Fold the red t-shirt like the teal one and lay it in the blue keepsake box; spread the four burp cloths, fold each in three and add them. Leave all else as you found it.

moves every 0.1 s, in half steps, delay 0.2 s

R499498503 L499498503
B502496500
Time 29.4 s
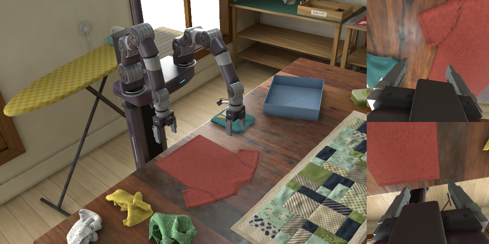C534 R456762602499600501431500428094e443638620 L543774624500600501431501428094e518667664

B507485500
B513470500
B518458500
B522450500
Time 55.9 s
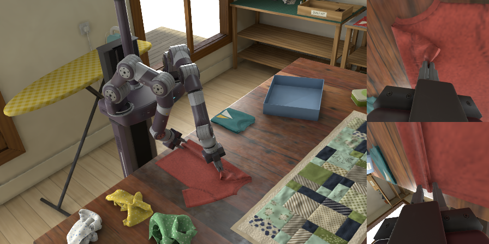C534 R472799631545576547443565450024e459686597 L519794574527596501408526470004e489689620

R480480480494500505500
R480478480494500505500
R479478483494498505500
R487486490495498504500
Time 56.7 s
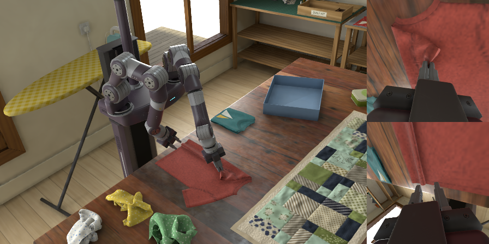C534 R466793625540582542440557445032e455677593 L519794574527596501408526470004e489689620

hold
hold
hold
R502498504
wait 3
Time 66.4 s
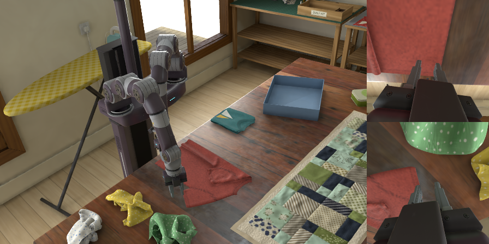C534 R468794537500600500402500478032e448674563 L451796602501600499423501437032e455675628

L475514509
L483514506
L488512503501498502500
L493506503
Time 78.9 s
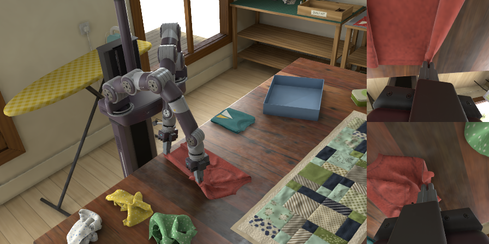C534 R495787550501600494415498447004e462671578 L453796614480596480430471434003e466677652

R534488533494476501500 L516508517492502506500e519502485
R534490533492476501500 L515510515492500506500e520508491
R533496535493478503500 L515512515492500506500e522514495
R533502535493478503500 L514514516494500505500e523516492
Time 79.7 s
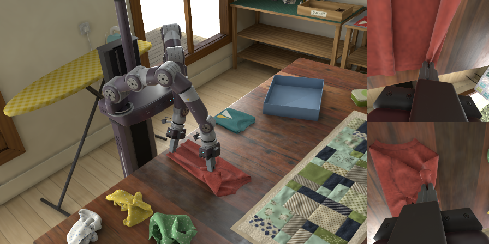C534 R509785563502599485437489423004e469672590 L459800619471591469434458438013e474680649

R512508512496490502500 Le501498493
R512508512496490502500 L501496502
R514512516496488502500e503508507 L506494508502500499500e507494492
R517514519496488502500 L514496516e513492494
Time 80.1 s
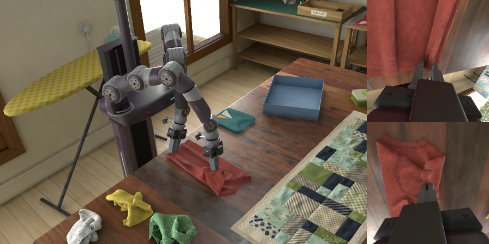C534 R511787566502598482443486419004e472674593 L460800620471590469434457438021e475680648

R522516521496486502500 L523496527503500497500
R522518521496488502500 L529496531503500497503
R514512516498492501500e507514510 L520498524e523494492
L507498510500500500500e512498488
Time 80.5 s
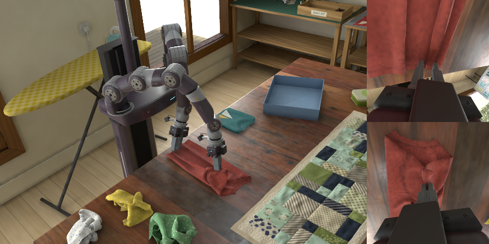C534 R516791570502598479452483414004e475679596 L464799624472591470433459438024e479678649

hold
R497498499500500500500
hold
L498500501
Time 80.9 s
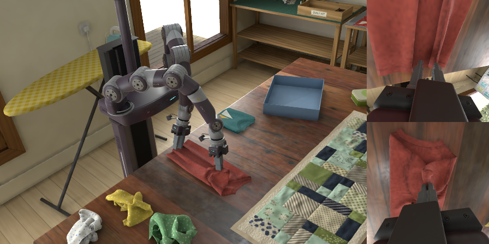C534 R517792571502598479453482414004e475680597 L465799625472591470433459438024e480678647

hold
hold
hold
hold
hold
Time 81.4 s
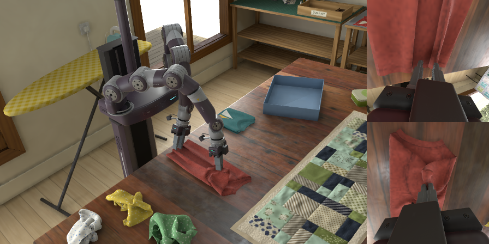C534 R517792571502598479453482414004e475680597 L465799625472591470433459438024e480678647

R496498500 L499500498
hold
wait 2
R511510510500494500500 L511492510501500497500
R522520521500488500500 L523488518505500496500
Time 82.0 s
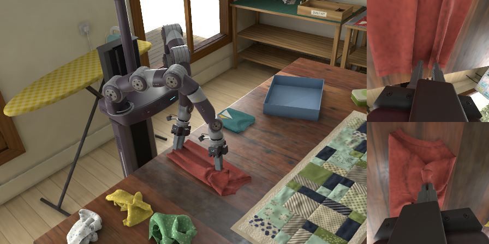C534 R516792570502598479453482414004e475679597 L465799625472591470433459438024e480678647

R526524523498486501500 L530486522505500496500
R523522518499486498500 L531486519505500496503
R517520514501488497500 L533486516506500493500
R514518511501490497500 L533488516509500491500
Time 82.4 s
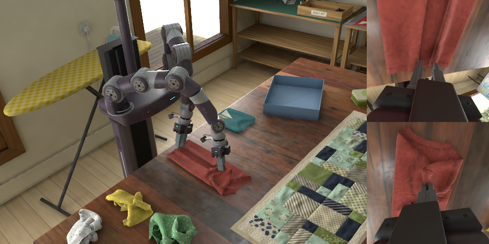C534 R521796574503598479460482410004e478685599 L470797628474593472432462437024e484674649

R510514508503492497500 L535488515509500491500
R508510507503492497507 L537488514509500491500
R503506503503494497500 L538488511509500491500
R499504503503498497510e497502497 L539490509509500491500e524484485
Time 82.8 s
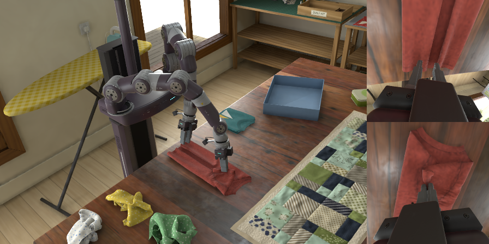C534 R524800576506598480465484408004e479688600 L477795631478595477431468435027e487671650

R498502501502500495500e495502498 L541492508508500490503e524486485
R498500501502500495500 L540492511509500491500e520488491
R499500507502500495500e497498497 L534492511507500492500e517490499
R501498513502500495500 L532492512507500492500
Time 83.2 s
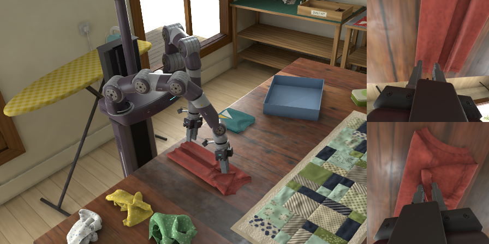C534 R524801576509598482467486407021e478689599 L487793633485598484429478433030e493667648

R504500523503500497500 L529496516507500492500
R509498529503498497500 L528494514506500493500
R508498533503498497500 L527494516506500493500
R509498535505500498500 L530494517506500495503
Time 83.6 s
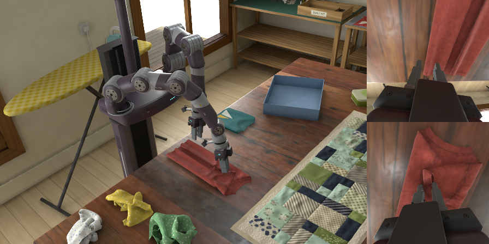C534 R525801580512598484467489406021e478688601 L494792636490599489428485432030e496666649

R512498541505500498500 L534494522506500493500
R515498544503500497500 L538496527507500492500
R513498544503500497500 L540494526507500492500
R509494540505498496503 L537494525507500492500
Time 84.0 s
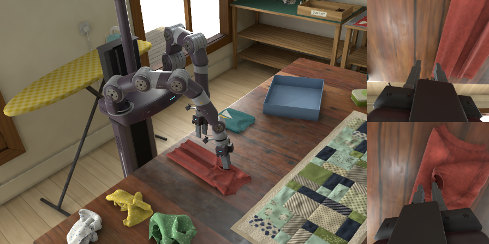C534 R528801587514598487467492406021e479688605 L501791640494600493427491432033e500665651

R497484528506498499500 L531494521
R484470518505500502503 L523494518505500496503
R474450511504500505500 L517494514505500496500
R472440506504500505500 L516496511505500496500
